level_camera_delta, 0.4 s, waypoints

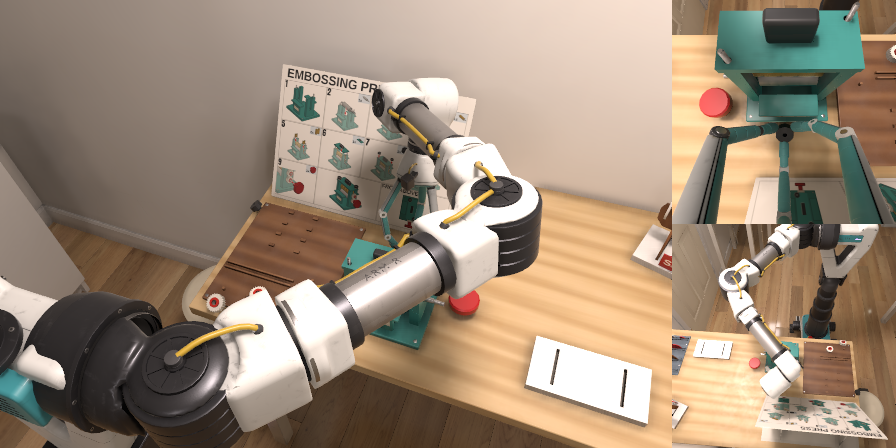R 62 874 697, -16 92 -35, -61 19 77, 22, tips 0 -16 199, 16 9 199, -16 9 199. Base. Camera 936, -7 75 66, 100 9 0

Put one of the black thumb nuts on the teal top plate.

R503430490519426523485t500508497i488494496m512493496 B500500500
